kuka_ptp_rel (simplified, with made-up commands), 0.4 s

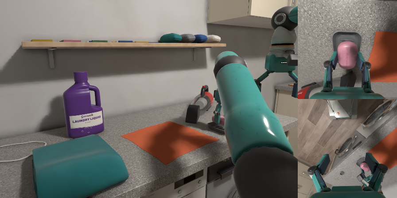R joints -43 37 72 -15 85 46, 435 65 212, 0 0 -100, 0 100 0, 96. L joints -6 58 43 -23 80 55, 656 193 58, 4 4 -100, -71 71 0, 52. Torso joints 542. Camera -257 321 356, 95 22 -22, 22 -98 -2

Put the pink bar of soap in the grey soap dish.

R: PTP_REL {A1 -0.03, A2 -0.05, A3 0.07, A4 0.00, A5 -0.02, A6 0.03}
L: PTP_REL {A1 0.62, A2 0.97, A3 2.68, A4 -0.33, A5 -3.60, A6 0.90}
L: GRIP(42.3)
